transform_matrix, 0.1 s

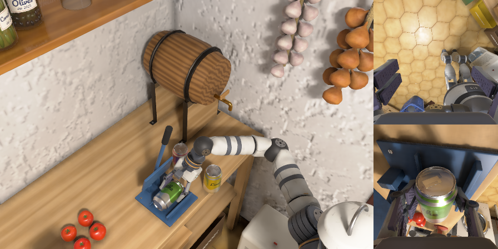R 436 -462 45, 47 19 -86, -69 69 -23, 64. L 344 220 288, 0 0 -100, 0 -100 0, 120. Camera 462 246 1137, -7 -69 -72, -100 8 2
right matrix: -0.552 -0.686 0.473 0.436 -0.698 0.691 0.188 -0.462 -0.456 -0.227 -0.861 0.045; gripper: 0.064
left matrix: 1.000 0.001 0.001 0.344 0.001 -1.000 0.000 0.220 0.001 0.000 -1.000 0.288; gripper: 0.120

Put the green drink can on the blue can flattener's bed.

right gripper: 0.075
